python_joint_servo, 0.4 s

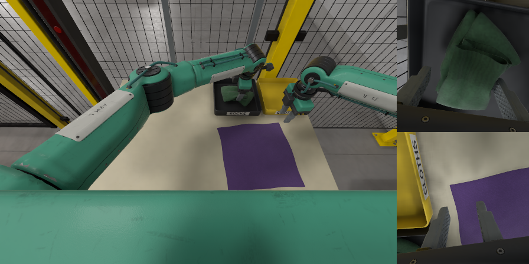R joints 75 64 -89 110 -100 81 -48, 526 -348 905, 0 1 -100, -100 -8 0, 37. L joints 76 -16 -90 42 64 -75 -28, 700 -189 877, 27 1 -96, -96 1 -27, 86. Torso joints 664. Base. Head 0 58. Camera 124 -3 1439, 52 0 -85, 0 -100 0
right.servo_j([1.317, 1.118, -1.545, 1.924, -1.745, 1.410, -0.836])
right.gripper.move(0.037)
left.servo_j([1.324, -0.286, -1.569, 0.740, 1.109, -1.314, -0.496])
left.gripper.move(0.086)
torso.move(0.664)
base.move(0.000, 0.000, 0.000)
head.move(0.001, 1.021)

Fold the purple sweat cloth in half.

left.servo_j([1.362, -0.259, -1.541, 0.818, 1.117, -1.374, -0.466])
